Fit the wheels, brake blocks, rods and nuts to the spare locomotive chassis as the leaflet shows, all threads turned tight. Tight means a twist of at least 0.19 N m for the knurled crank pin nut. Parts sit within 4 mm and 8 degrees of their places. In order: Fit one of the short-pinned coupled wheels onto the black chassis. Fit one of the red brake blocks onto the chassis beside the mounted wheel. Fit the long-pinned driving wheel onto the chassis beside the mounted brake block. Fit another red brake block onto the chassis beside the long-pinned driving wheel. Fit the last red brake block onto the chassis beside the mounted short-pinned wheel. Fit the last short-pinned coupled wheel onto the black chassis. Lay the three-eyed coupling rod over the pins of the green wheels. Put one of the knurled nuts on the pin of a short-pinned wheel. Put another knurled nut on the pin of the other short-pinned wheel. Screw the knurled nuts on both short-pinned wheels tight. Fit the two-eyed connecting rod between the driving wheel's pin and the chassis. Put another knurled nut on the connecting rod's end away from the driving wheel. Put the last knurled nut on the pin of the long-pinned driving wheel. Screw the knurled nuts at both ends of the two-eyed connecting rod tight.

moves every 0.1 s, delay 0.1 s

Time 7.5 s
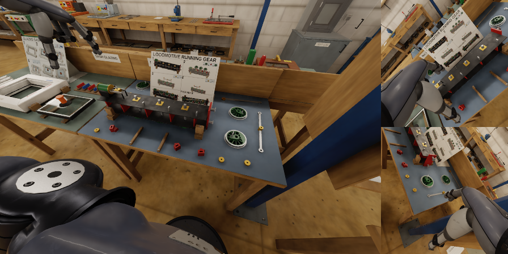C548 R601550284500600500458500591096t515488623i523606624m506606625r490540566l479539560e630544201 L419535349500600500455500411096t515512623i523394624m506394625r490460566l479461560e370532275

R475509554500492500500
R474509557500491500500
R474509557501491500500
R473510557501491500500e490491556
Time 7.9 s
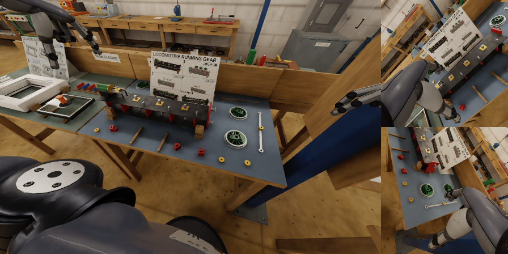C548 R590554307500600499447501585096t515488623i523606624m506606625r490540566l479539560e630540225 L419535349500600500455500411096t515512623i523394624m506394625r490460566l479461560e370532274

R473510557501491500500
R474509557501491500500
R474509557501491500500
R474509558501492500500
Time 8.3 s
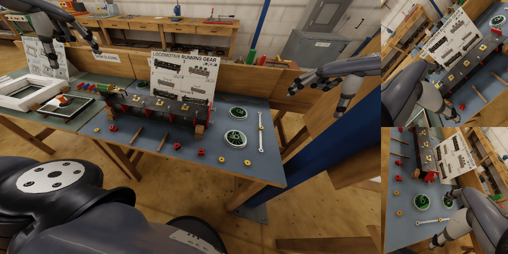C548 R578558332500600499435501576096t515488623i523606624m506606625r490540566l479539560e621538250 L419535349500600500455500411096t515512623i523394624m506394625r490460566l479461560e370532274

R474509557501492500500e466499554
R474508557501491500500e459498552
R474508556501491500500e452501550
R477508551501492500500e447501547
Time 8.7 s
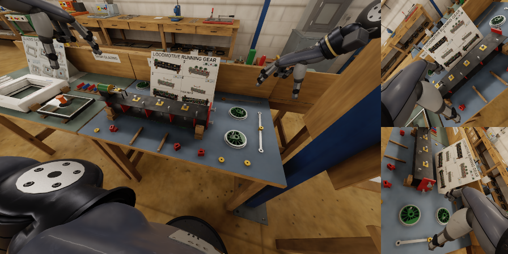C548 R568562354499600499427500568096t515488623i523606624m506606625r490540566l479539560e609538268 L419535349500600500455500411096t515512623i523394624m506394625r490460566l479461560e370532274

R481507543501493499500
R486505531501495499500
R492502519
R497499508501499500500
